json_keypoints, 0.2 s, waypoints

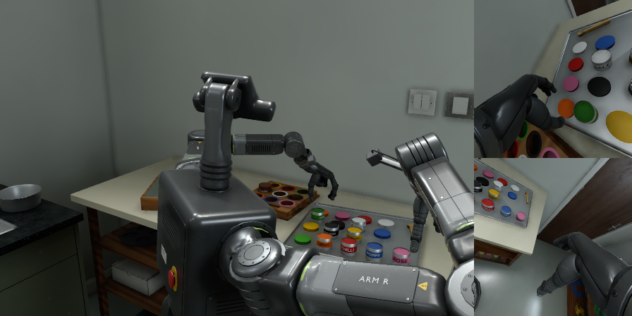R 416 -186 231, 0 0 -100, 94 34 0, 96, tips 15 -12 123, 21 106 124, 4 106 125, -13 107 122, -28 104 102. L 546 417 70, 0 0 -100, -100 9 0, 58, tips 15 -10 125, 24 -83 126, 6 -83 125, -10 -40 66, -22 -39 60. Base. Camera -221 -781 646, 34 89 -29, 93 -36 -1
{"right": {"points": [416.1, -186.2, 350.9, 361.7, -205.9, 230.9, 470.7, -166.2, 231.0], "thumb": [14.9, -12.1, 123.1], "index": [21.1, 105.7, 124.2], "middle": [3.9, 106.3, 125.3], "ring": [-12.5, 106.7, 121.6], "little": [-28.2, 104.4, 102.2]}, "left": {"points": [545.6, 416.2, 189.8, 507.0, 420.0, 69.8, 584.5, 413.2, 69.9], "thumb": [14.9, -10.3, 124.5], "index": [24.1, -82.9, 125.8], "middle": [6.0, -83.3, 125.1], "ring": [-9.8, -40.0, 66.2], "little": [-21.6, -38.7, 59.9]}, "base": [0.0, 0.0, 0.000]}

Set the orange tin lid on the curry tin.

{"right": {"points": [416.0, -186.3, 350.9, 361.6, -205.9, 230.9, 470.6, -166.1, 231.0]}, "left": {"points": [544.6, 415.4, 167.6, 506.0, 419.3, 47.6, 583.3, 412.4, 47.6], "thumb": [15.0, -10.7, 124.5], "index": [24.2, -83.1, 125.9], "middle": [5.9, -83.0, 125.5], "ring": [-9.5, -40.1, 66.2], "little": [-21.4, -38.7, 60.0]}, "base": [-0.2, 0.0, 0.000]}
